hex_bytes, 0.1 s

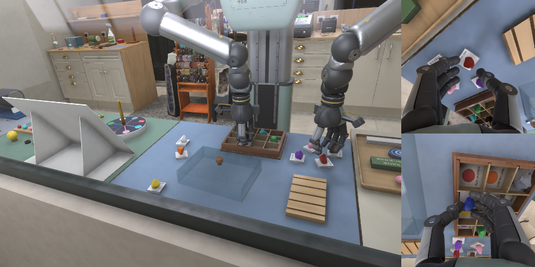R 117 462 839, 5 100 4, 25 -5 97, 17, tips 0 -16 144, 23 11 145, 0 19 147, -23 11 145. L 351 446 710, -1 100 0, -89 -1 -46, 32, tips 0 25 144, 23 -24 146, 0 -25 147, -23 -24 146. Base. Camera 1310, -4 45 89, 100 9 0

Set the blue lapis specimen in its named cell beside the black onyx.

800800800800800800FAF8007F380480080080080081E80B800800800800802819800800800BE5800800800800800800800800800800800800800800800
